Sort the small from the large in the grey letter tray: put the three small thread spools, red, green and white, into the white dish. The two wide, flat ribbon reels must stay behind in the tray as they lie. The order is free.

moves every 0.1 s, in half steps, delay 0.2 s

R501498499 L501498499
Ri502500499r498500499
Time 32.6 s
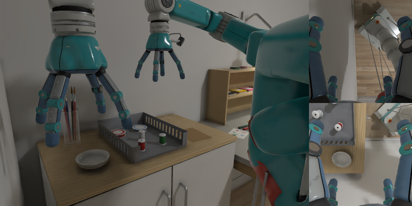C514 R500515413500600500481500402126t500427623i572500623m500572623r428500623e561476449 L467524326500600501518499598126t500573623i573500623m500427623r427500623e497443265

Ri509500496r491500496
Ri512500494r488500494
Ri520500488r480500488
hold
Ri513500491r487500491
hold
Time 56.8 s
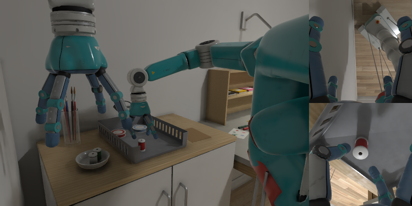C514 R483573432505600493582500558044t500471624i596500608m500529623r404500608e548500451 L467524326500600501518499598126t500573623i573500623m500427623r427500623e497444265

R504522498
R501510499
hold
hold
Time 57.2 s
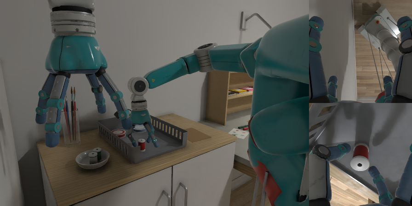C514 R483580431505600493582500558044t500471624i596500608m500529623r404500608e547503450 L467524326500600501518499598126t500573623i573500623m500427623r427500623e497444265

Rt500505500m500495500
Rt500513500m500487500
Rt500513500
Rt500514499m500487499
Rt500504498m500495498
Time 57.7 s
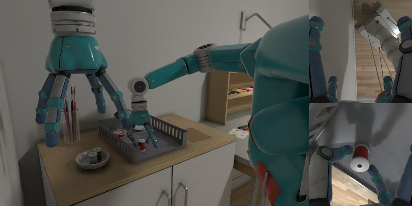C514 R483580431505600493582500558031t500478624i596500608m500523624r404500608e547503450 L467524326500600501518499598126t500573623i573500623m500427623r427500623e497444265

Rt500507497i497500502m500490496r503500502
Rt500501499i499500500m500498499r500500501
Rt500505499i499500501m500494498r501500501
Rt500508497i498500502m500490496r502500502
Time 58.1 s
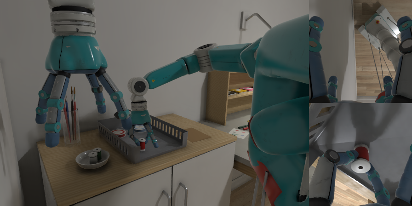C514 R483580431505600493582500558014t500487622i595500610m500514622r405500609e547503450 L467524326500600501518499598126t500573623i573500623m500427623r427500623e497444265

R501498499t500509496i496500503m500487494r505500504
R501492499i495500504r505500504
R501468499i495500504r505500504
R499440499i495500504r505500504
R487422493500488500500i494500504r506500504
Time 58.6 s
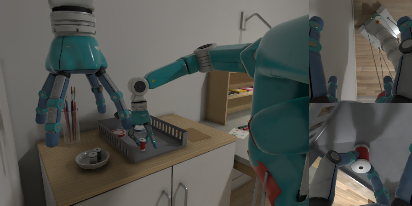C514 R483580431505600493582500558012t500488622i591500612m500514623r408500612e547503450 L467524326500600501518499598126t500573623i573500623m500427623r427500623e497444265

R473416486501476499500
R448438471503470497500i494500504r506500504
R426464459504468498500i494500503r506500503
R415484454503468500500
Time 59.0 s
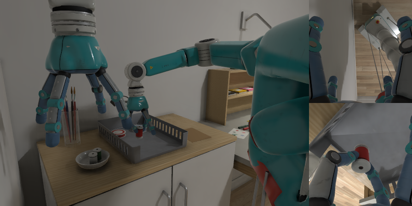C514 R480565430506600494576500565012t500488622i586500616m500514623r414500616e546498450 L467524326500600501518499598126t500573623i573500623m500427623r427500623e497444265

R415494454501466499500i494500503r505500503
R416498452503466497500i495500503r505500503
R416500452503468500500
R416504452503466500500
